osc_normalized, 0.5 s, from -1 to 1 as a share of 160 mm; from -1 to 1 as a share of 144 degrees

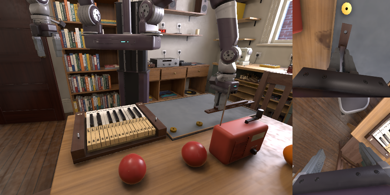R 347 -219 296, 0 0 -100, 0 100 0, 94. L 230 560 83, 0 0 -100, -79 -62 0, 13. Base. Camera 861 391 341, -90 -25 -36, -27 96 1

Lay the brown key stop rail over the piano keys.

[0.001, -0.001, -0.001, 0.000, 0.000, 0.000, -1.00, 0.329, -0.472, 0.192, 0.000, 0.000, 0.000, 0.99, 0.000, 0.000, 0.000]
